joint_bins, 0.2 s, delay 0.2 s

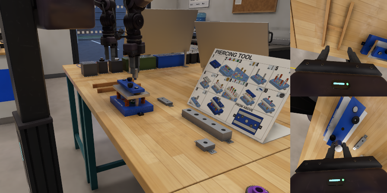R joints 95 24 -113 124 -70 -8 -108, 317 -65 185, 0 -1 -100, 90 44 0, 25. L joints 107 64 -127 124 -68 -6 -34, 369 272 190, 1 0 -100, 1 -100 0, 60. Torso joints 910. Base. Camera -219 -888 403, 55 77 -33, 81 -58 -1

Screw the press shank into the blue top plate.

122 115 127 116 129 126 128 23 128 128 128 128 128 128 128 139 128 128 128 128
